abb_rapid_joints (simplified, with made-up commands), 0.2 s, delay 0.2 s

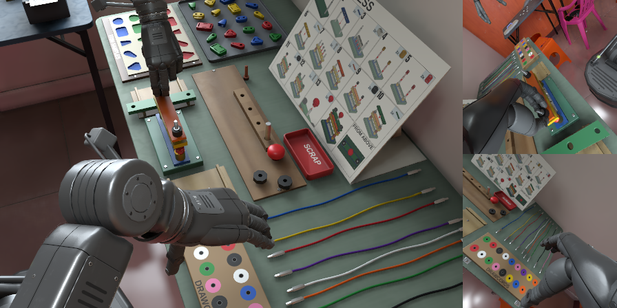R joints 126 73 -94 128 -96 74 -137, 438 -255 246, 0 0 -100, 97 25 0, 96, tips 15 -12 123, 21 106 124, 4 106 125, -13 107 122, -28 104 102. L joints 107 67 -102 105 124 -63 -62, 442 244 113, 0 -1 -100, 0 100 -1, 13, tips 15 -33 125, 24 -61 125, 6 -61 126, -11 -43 56, -22 -41 51. Torso joints 175. Camera 377 -574 784, 18 64 -74, 96 -28 -1
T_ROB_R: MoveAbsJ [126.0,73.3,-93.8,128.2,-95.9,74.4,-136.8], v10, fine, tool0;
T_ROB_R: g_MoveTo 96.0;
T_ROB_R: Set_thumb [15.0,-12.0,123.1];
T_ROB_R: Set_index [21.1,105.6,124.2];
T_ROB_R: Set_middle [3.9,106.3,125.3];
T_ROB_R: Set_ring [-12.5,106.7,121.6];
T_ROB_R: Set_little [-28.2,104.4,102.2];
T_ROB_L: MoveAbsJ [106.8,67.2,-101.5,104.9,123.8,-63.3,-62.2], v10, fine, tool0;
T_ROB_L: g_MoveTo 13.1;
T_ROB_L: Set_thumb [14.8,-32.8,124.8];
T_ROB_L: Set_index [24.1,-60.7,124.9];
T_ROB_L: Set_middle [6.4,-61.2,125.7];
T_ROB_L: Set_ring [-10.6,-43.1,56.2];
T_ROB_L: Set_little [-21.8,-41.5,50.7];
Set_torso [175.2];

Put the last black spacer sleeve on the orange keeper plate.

T_ROB_L: g_MoveTo 20.7;
T_ROB_L: Set_thumb [14.9,-27.5,124.9];
T_ROB_L: Set_index [24.1,-66.7,125.0];
T_ROB_L: Set_middle [6.6,-66.3,125.7];
T_ROB_L: Set_ring [-10.8,-43.3,56.1];
T_ROB_L: Set_little [-21.3,-41.1,51.3];
